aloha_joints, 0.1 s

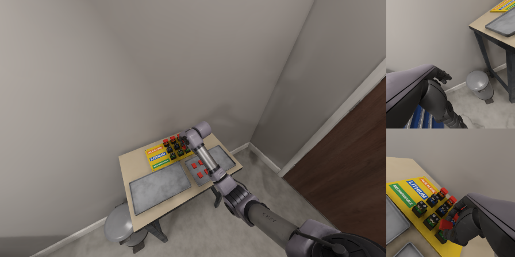R joints 31 13 88 15 -81 -1, 629 -352 81, 1 1 -100, 100 2 1, 7, tips 14 31 124, 22 61 125, 5 45 63, -12 42 56, -28 40 51. L joints -5 11 133 8 -90 8, 414 301 58, 0 0 -100, -100 0 0, 96, tips 15 12 123, 26 -105 124, 5 -106 125, -16 -106 122, -40 -102 103. Torso joints 455. Base. Head -41 45. Camera 221 -54 722, 53 -47 -70, -66 -75 0
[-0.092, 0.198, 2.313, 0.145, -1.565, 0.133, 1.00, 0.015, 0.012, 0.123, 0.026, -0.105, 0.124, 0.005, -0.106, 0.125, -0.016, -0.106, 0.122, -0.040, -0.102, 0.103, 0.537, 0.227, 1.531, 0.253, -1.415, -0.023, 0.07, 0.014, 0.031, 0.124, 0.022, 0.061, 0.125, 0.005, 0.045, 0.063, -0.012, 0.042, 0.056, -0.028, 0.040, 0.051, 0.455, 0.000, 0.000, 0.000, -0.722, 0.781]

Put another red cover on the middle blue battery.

[-0.091, 0.199, 2.312, 0.147, -1.566, 0.134, 1.00, 0.015, 0.012, 0.123, 0.026, -0.105, 0.124, 0.005, -0.106, 0.125, -0.016, -0.106, 0.122, -0.040, -0.102, 0.103, 0.636, 0.116, 1.360, -0.007, -1.349, 0.165, 0.00, 0.017, 0.041, 0.122, 0.021, 0.050, 0.121, 0.005, 0.045, 0.063, -0.012, 0.042, 0.056, -0.027, 0.040, 0.051, 0.455, 0.000, 0.000, 0.000, -0.721, 0.781]
